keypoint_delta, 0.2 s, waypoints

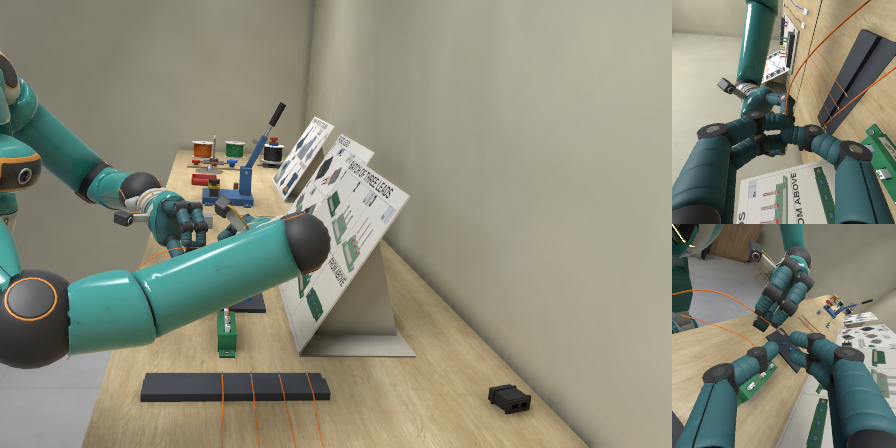R -143 268 950, -51 30 81, 52 -64 56, 10, tips 0 -14 145, 12 14 146, -12 13 146. L -185 269 956, 58 16 -80, -8 99 13, 0, tips 0 5 128, 12 -4 131, -12 -3 131. Base. Camera 435, 2 22 98, 100 -9 0

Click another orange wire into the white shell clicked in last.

R500504503494496498501491502t500501500i500500500m500499500 L500500500500500500500500500t500497499i500503498m500503498 B500500500
